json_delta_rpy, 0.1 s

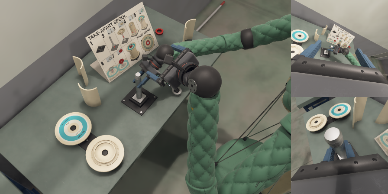R 785 233 166, 32 75 -58, 92 -40 0, 31. L 582 365 599, 81 -37 -46, -22 -91 34, 110. Camera 326 867 1258, 29 -45 -84, -84 -54 -1

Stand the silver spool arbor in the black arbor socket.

{"right": {"position": {"x": -0.3, "y": 0.1, "z": -0.9}, "rotation": {"roll": 0.0, "pitch": 0.3, "yaw": 0.0}, "grip": 0.56}}
